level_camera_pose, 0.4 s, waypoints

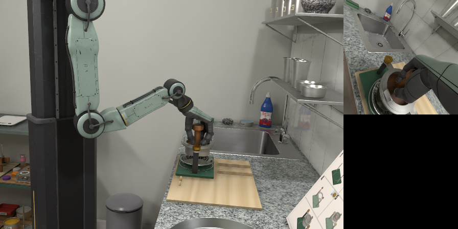R 127 431 1450, 4 100 2, 88 -4 47, 16, tips 17 35 148, 28 70 149, 5 72 149, -16 67 146. Base. Camera 1466, 1 22 98, 100 -5 0
R532608613504600502588496547016t500500500i500500500m500500500r500500500 B500500500

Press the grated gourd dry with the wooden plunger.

R532614612501600500588499547001t504524493i499490497m501495499
